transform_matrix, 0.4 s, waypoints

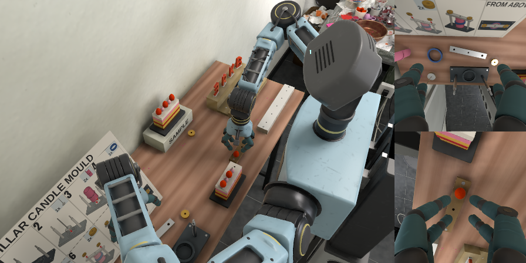R 300 -136 57, 0 0 -100, 96 26 0, 28, tips 19 -22 131, 19 22 131, -19 22 131, -19 -21 131. L 401 299 204, 0 0 -100, -6 -100 0, 112, tips 19 66 131, 19 -66 131, -19 -66 131, -19 66 131. Base. Camera 86 518 974, 31 -55 -78, -89 -46 -3
right matrix: -0.265 0.964 0.003 0.300 0.964 0.265 -0.001 -0.136 -0.002 0.003 -1.000 0.057; gripper: 0.028; thumb: 0.019 -0.022 0.131; index: 0.019 0.022 0.131; middle: -0.019 0.022 0.131; ring: -0.019 -0.021 0.131
left matrix: 0.998 -0.065 0.000 0.401 -0.065 -0.998 0.002 0.299 0.000 -0.002 -1.000 0.204; gripper: 0.112; thumb: 0.019 0.066 0.131; index: 0.019 -0.066 0.131; middle: -0.019 -0.066 0.131; ring: -0.019 0.066 0.131
base: 0.000 0.000 0.000

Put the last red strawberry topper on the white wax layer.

right matrix: -0.280 0.960 0.005 0.299 0.960 0.280 0.000 -0.135 -0.002 0.005 -1.000 0.037; ring: -0.019 -0.021 0.130
left ring: -0.019 0.067 0.131
